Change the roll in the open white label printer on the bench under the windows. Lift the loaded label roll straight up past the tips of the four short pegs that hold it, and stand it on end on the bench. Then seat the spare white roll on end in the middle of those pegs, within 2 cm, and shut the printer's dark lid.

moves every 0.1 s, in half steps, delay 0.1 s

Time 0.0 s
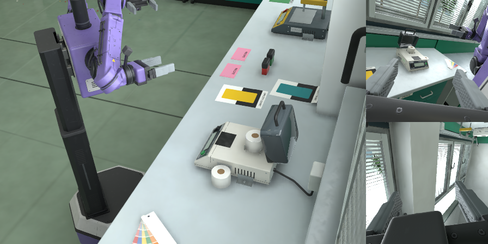C539 R475700582587508549451520585094e429655628 L447709713545507411412489454094e350714803

hold
R504504499496500501500
R510510498488498500500
R525524495473496499500e530508498
R544538493457492501500e547516499
R559554490441490500500e562524506
R571566486427488503500e574534513
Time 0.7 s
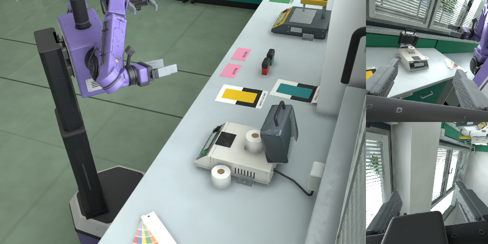C539 R479704581586515549449532580094e435657628 L447709713545507411412489454094e350714803

R576572484421486502500e578540521
R580574482416486501500e573544528
R580574482414486501500e566546535
R580574480414486501500e570556545
R580574480414486501500e574570554
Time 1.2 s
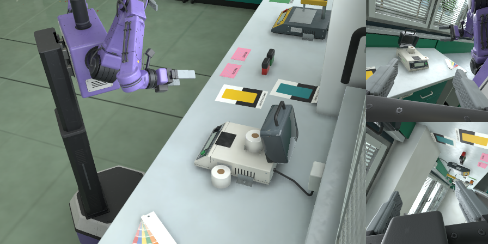C539 R495719578581542541442570542094e449665633 L447709713545507411412489454094e350714803

R579572478414486501500e571578557
R581572477417482503500e562576553
R581570479420478506500e554576546
R578572480425470511500e556582535
R576572480428462519500e561592526
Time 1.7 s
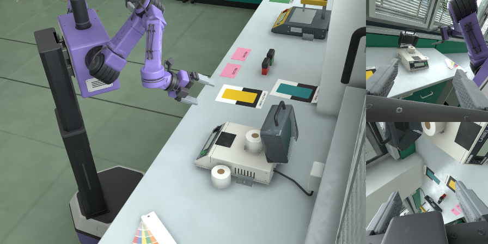C539 R509732574576560524438579497094e462679642 L447709713545507411412489454094e350714803

R576572482431456522500e561600518
R578572482434452526500e558604513
R578572482436452525500e551608510
R576570480436452527500e544612507
R575568479434452528500
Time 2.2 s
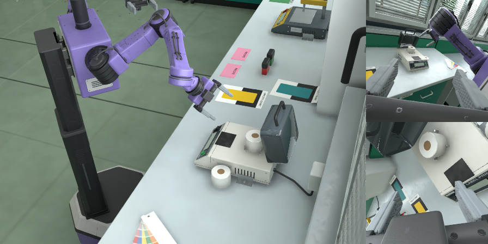C539 R524746570559580513437556446094e473699645 L447709713545507411412489454094e350714803

R575568479434452526500
R573564479436454525500
R571560479441456522500
R560550484451464520500
R544536487462472514500e507568494
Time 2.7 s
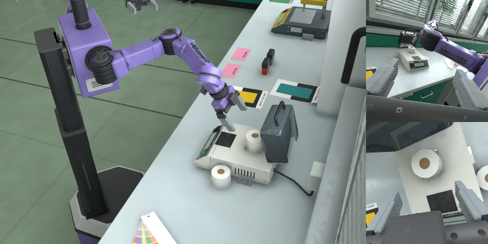C539 R538759566543590493454515413094e478719644 L447709713545507411412489454094e350714803

R527522492475482509500
R513510495
hold
R502500500
hold
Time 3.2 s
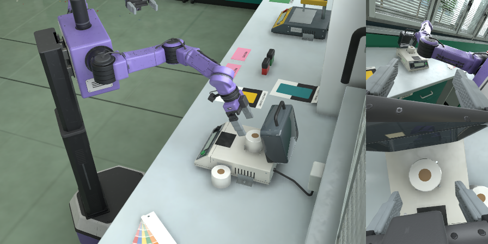C539 R543763565539591485463500407094e478725644 L447709713545507411412489454094e350714803

hold
R506510499
R511522496
R523542491
R530558488e506532478
R536568487e507540472
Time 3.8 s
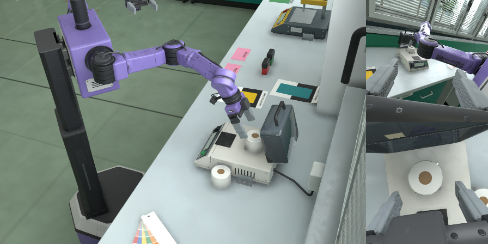C539 R546768564539591485463500407094e479727642 L447709713545507411412489454094e350714803

R538570486e506540470
R532562487e505536473
R525548491
R515528493
R507514496
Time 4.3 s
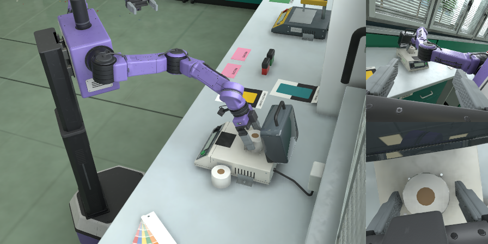C539 R552779562539591485463500407094e480733637 L447709713545507411412489454094e350714803

hold
R500502500500500498466
R500500500
hold
hold
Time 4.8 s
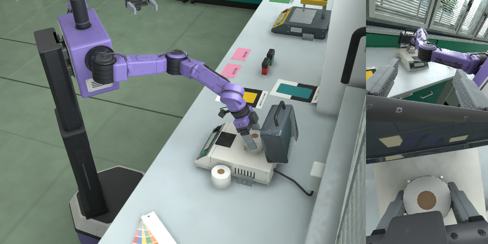C539 R552780561540590485463501407072e480733637 L447709713545507411412489454094e350714803

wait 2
R500490500
R500476500
R500454500
R495436497
R479432488e504470497
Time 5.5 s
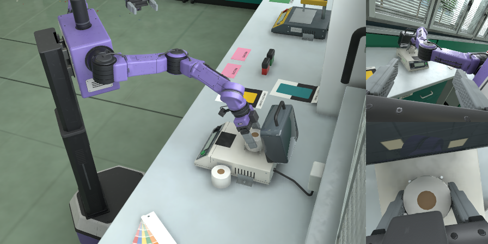C539 R552775561540591485463500407072e480730637 L447709713545507411412489454094e350714803

R458442474500498500500
R430464455
R406486438500496502500e502488491
R389500425500496502500e505484483
R380506420500494500500e505476474
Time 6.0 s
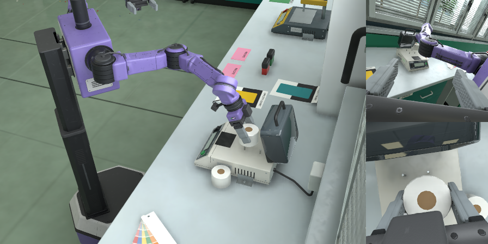C539 R542768554540590485464500407072e481726636 L447709713545507411412489454094e350714803

R377506419500494500500e507472466
R375508419500494500500e508468458
R375508419e508466447
R376508421500494502500
R378510421
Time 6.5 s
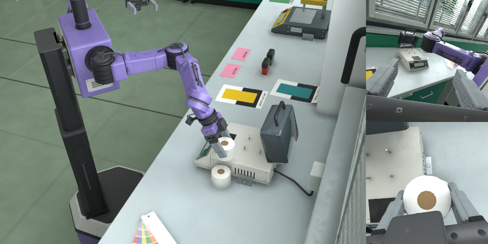C539 R518769538541590487468500405072e482720627 L447709713545507411412489454094e350714803

R378514421500494500500
R382528422500494500500e499480414
R387546427500494500500
R404574438e493504418
R423598451e493520428
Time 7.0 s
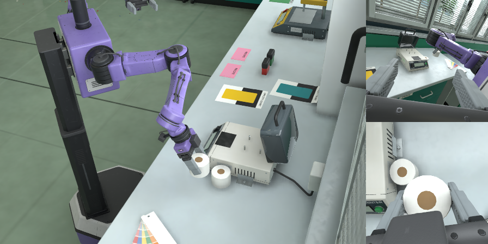C539 R495774523541591489472501404072e482717610 L447709713545507411412489454094e350714803

R450612467e493532446
R470614482e494530458
R486594493498500500500e497522474
R496570499e496512480
R498546500e498508488
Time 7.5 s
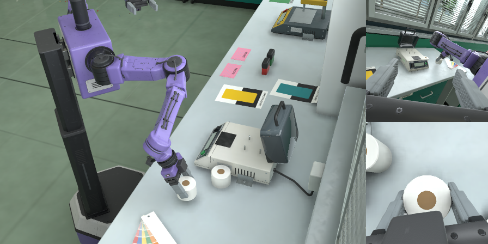C539 R486796517541591489473501404072e481721602 L447709713545507411412489454094e350713803

R498534500e498510492
Re500508498
hold
hold
hold
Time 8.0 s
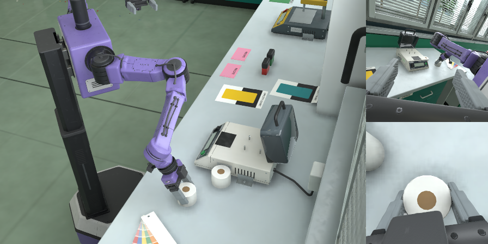C539 R486799517541590489473501404072e481722601 L447709713545507411412489454094e350714803

R500500500500500500500
hold
hold
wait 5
R500498500500500500523
R500500500
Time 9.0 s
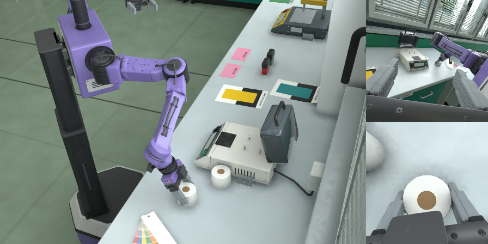C539 R486799517541590489473501404094e481722601 L447709713545507411412489454094e350714803

hold
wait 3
R500490500
R500478502
R500448502500498502500
R505420503500492502500
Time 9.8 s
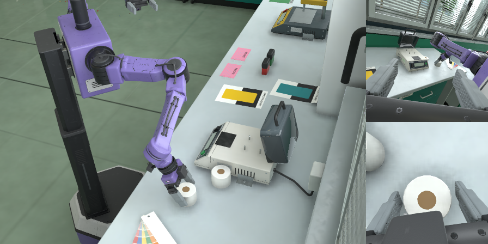C539 R486797517541590489473501404094e481720601 L447709713545507411412489454094e350714803

R516404509498472502500e497456507
R532406516498448500500e493456497
R546432523500428500500e493474485
R552460526500420500500
R557484527500416502500
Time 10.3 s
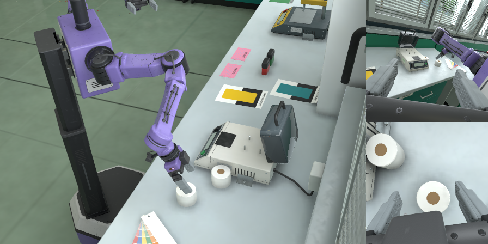C539 R492781520542591502505500400094e480713601 L447709713545507411412489454094e350714803

R559496529500416500500
R561502530500416500500e492508473
R561504530500416500500e492514471
R561504528498416500500e492516471
R559504529500418500500e491518467
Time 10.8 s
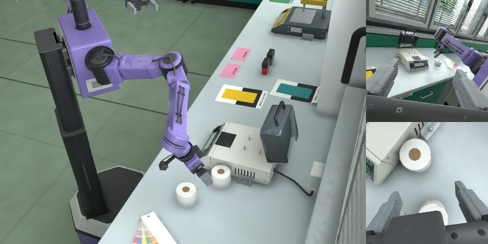C539 R503781526535591522554500416094e478715595 L447709713545507411412489454094e350714803

R554504526500422500500
R548504523500428500500
R539504519498444500500
R527502513500460500500
R516500509500478500500
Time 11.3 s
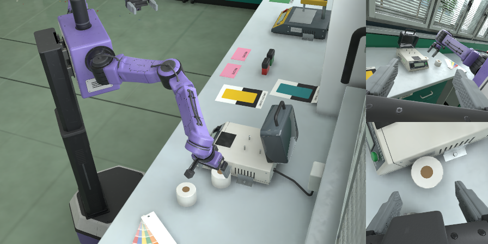C539 R513782531519591536588500453094e476717589 L447709713545507411412489454094e350714803

hold
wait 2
R500500500
hold
R500506502
R504516507
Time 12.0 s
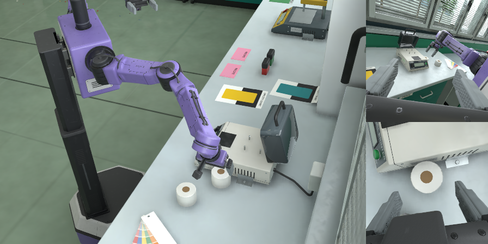C539 R514782531517591537590500457094e476718588 L447709713545507411412489454094e350714803

R507534515
R513552522
R516566527e511540522
R516574529e509544525
R514570528e508544521
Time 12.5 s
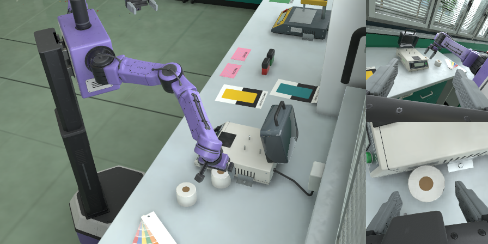C539 R516793536517591537590500457094e478723591 L447709713545507411412489454094e350714803

R511560524
R508542517
hold
hold
hold
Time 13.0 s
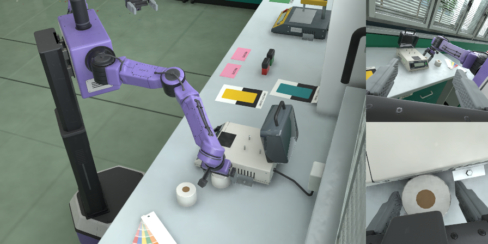C539 R518800538517591537590501457094e478728593 L447709713545507411412489454094e350714803

R500500500500500500466
hold
hold
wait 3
R500486498
R497472495
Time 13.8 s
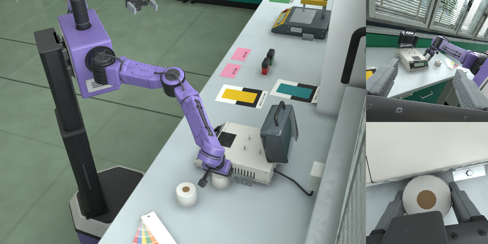C539 R518800538517591537590501457074e478728593 L447709713545507411412489454094e350714803

R496446489
R491422486500502500500
R492398483500512500500e497442507
R493384487500526500500e501436514
R504384497500540500500
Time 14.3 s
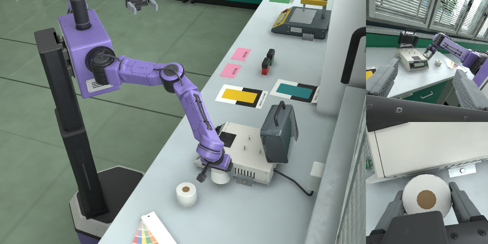C539 R517787536518591536589500454074e478719593 L447709713545507411412489454094e350714803

R512394508500546500500
R520420516500550500500
R525446521500550500500
R530472527502552500500
R535486530502552500500e510492559
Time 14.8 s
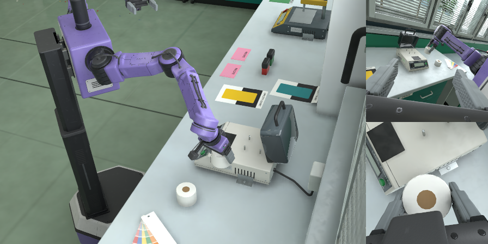C539 R520770538529591528570500429074e479709603 L447709713545507411412489454094e350714803

R537494533500552500500
R538496535500550500500
R540496537500550500500
R540498537500550500500
R540498535500552500500e503508567
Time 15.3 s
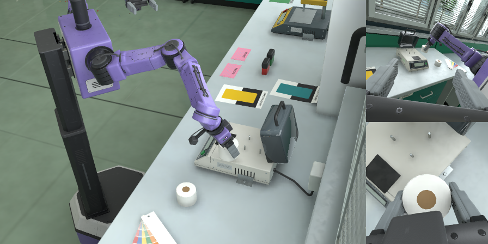C539 R527769544537591517541500409074e481708615 L447709713545507411412489454094e350714803

R539500533500552500500e503514565
R539500533500552500500e501516563
R542500534500550500500e498518562
R551500539500550500500
R558500545500550500500
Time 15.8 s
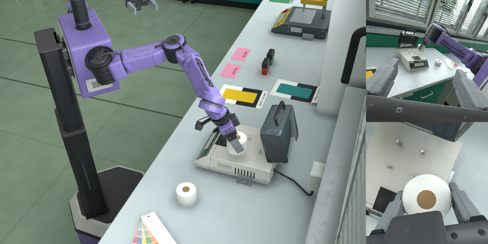C539 R535769551540591503507500400074e481711627 L447709713545507411412489454094e350714803

R565500546500552500500
R566502546500550500500
R561504539500548498500e495528538
R552508532500544498500
R535514523500532498500
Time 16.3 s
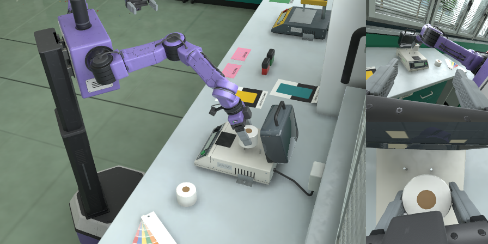C539 R548770560539591488471500404074e480716636 L447709713545507411412489454094e350714803

R526518517
R515516511
hold
hold
hold
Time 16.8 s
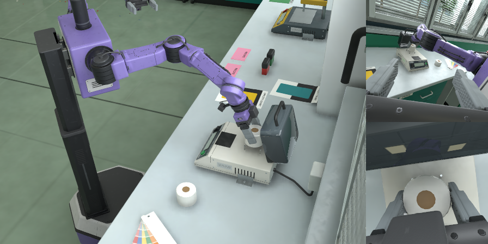C539 R552773562538591485463500407073e480718637 L447709713545507411412489454094e350714803

hold
R500500500502500500500
R500502498504500499500
R502506498506500499500
R502508498507500496500
R502512500
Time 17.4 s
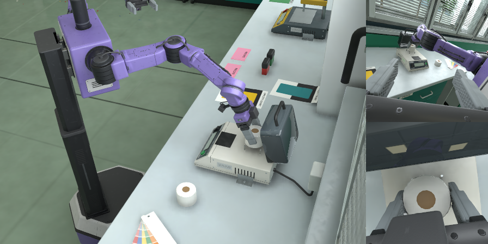C539 R552774562539591488463503407073e480718636 L447709713545507411412489454094e350714803

R500514500505500497500
R500514500
R500514500
R500514500
R498514500
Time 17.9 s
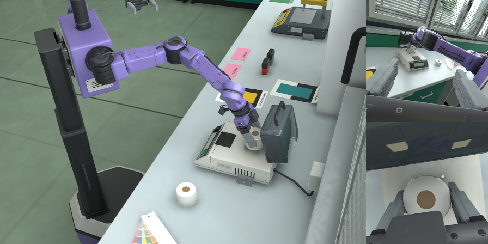C539 R552777562540591489463505407073e481718635 L447709713545507411412489454094e350714803

R498514500
R498514500
R500514502
R500514500
R500498500
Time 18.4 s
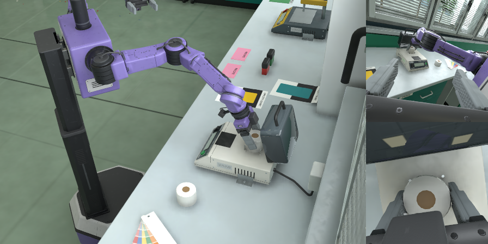C539 R552779562540591490463506407073e481719634 L447709713545507411412489454094e350714803

hold
hold
hold
hold
hold
R498498500500500500521
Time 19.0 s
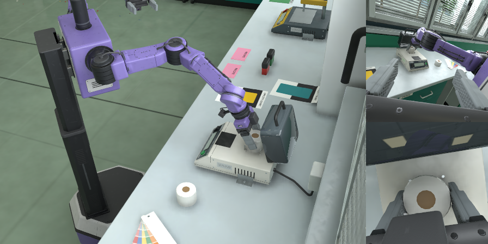C539 R552779562540591489463505407073e481719634 L447709713545507411412489454094e350714803

R500500500
hold
hold
hold
R498498500
R494488501498498500500
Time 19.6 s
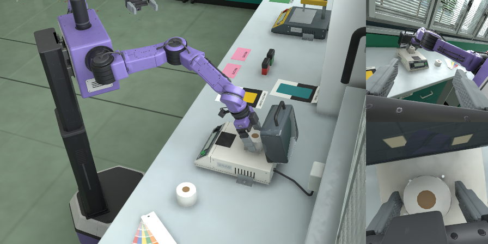C539 R552779562540591490463505407094e481719634 L447709713545507411412489454094e350714803

R489474504496494501500
R477448507494486501500
R467422509491478504460e489462525
R469396508485466505460e486454523
R478380504479454506460e488454513
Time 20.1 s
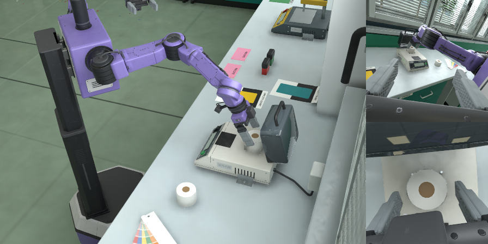C539 R548769563540591489473500404064e479713638 L447709713545507411412489454094e350714803

R496374499473444510480e491450496
R509372494469438510500e494452483
R516374491469434510500e496452470
R520378490469432510500e495458466
R522388489469432510500e498462460
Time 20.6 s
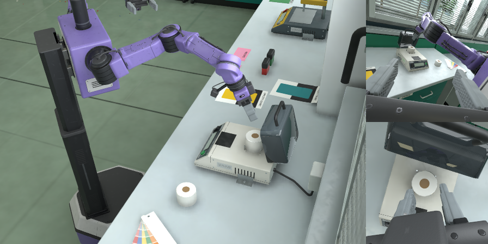C539 R550742562539591488519479404044e478704635 L447709713545507411412489454094e350714803

R526398489467432511500e499468455
R534412485467432509500e499472447
R543426481467432509500e503478434
R554452477469432508500e505494423
R562480475469434508500
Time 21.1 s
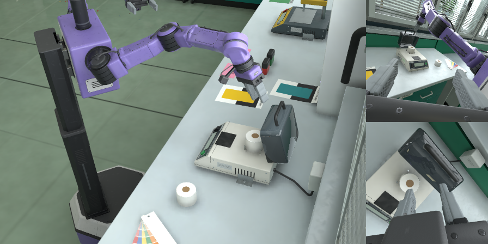C539 R557726559538591486560464429044e478699624 L447709713545507411412489454094e350714803

R564514473469436508500
R562538475471440508500
R551554479477452507500
R542558485484466503500
R529552490
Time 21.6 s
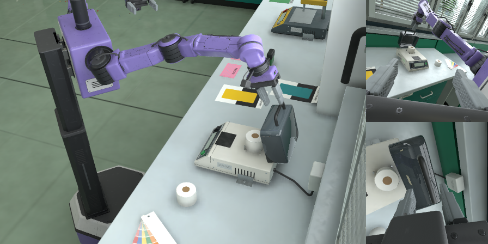C539 R568734554538591484582458461044e479704610 L447709713545507411412489454094e350714803

R521542494496492499465
R511526496
R505514497
hold
hold
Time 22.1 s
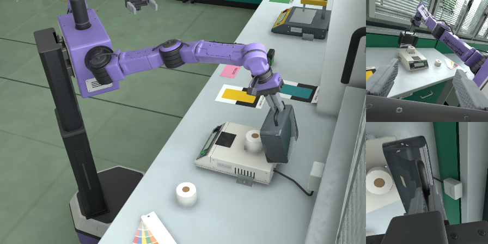C539 R569737554540590484582457463012e480707608 L446709713545507411412489454094e350714803

R504510497500500502497
R504510497500500502504
hold
hold
hold
R492510502
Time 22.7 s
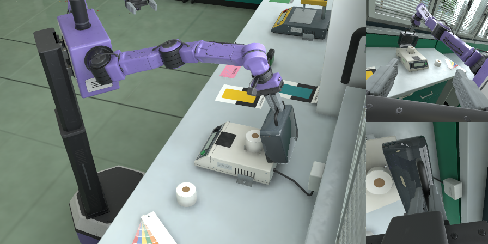C539 R569737554540590484583457463012e480707607 L446709713545507411412489454094e350714803

R479510508500500500500
R453514520e506506599
R429520531500500498500e503510626
R412530540e495516636
R403538542500500500500e488520629
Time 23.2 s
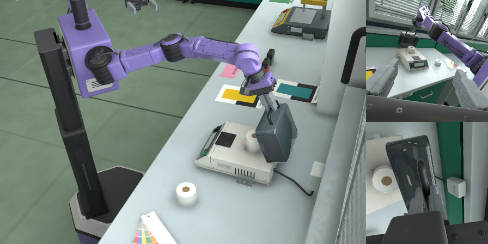C539 R561739558542589484581455464012e480707625 L446709713545507411412489454094e350714803

R403550542498500500500
R404558542
R410568539498502500500
R416574538498502500500
R423582534e474546575
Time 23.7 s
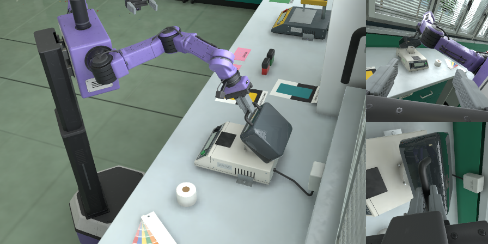C539 R541750566544588482580452464012e476712646 L447709713545507411412489454094e350714803

R429588531500500498500e474548564
R436594527500500498500e476552554
R446594523e477554548
R457582519e481544537
R470566512500500500500
